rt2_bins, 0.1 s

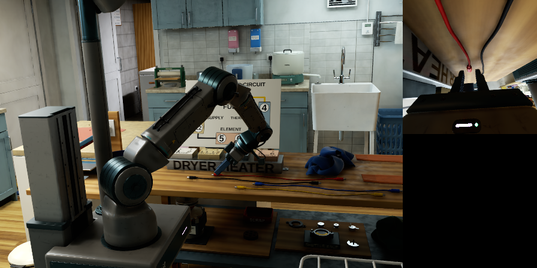R 205 509 27, -71 -1 -71, 0 -100 0, 26. Base. Camera 518 -966 556, -24 94 -25, 97 23 -5

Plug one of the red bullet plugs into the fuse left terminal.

0 128 128 125 128 128 128 195 128 128 128
